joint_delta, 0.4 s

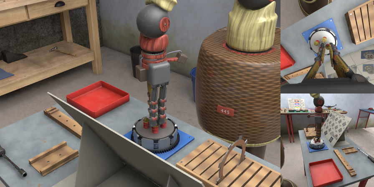R joints 13 11 34 105 0 29 20, 491 -102 102, -1 0 -100, 53 85 0, 16. Torso joints 265. Camera 1154 331 620, -71 -51 -49, -57 82 -3

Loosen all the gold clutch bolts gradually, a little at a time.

R500468512539497481340500
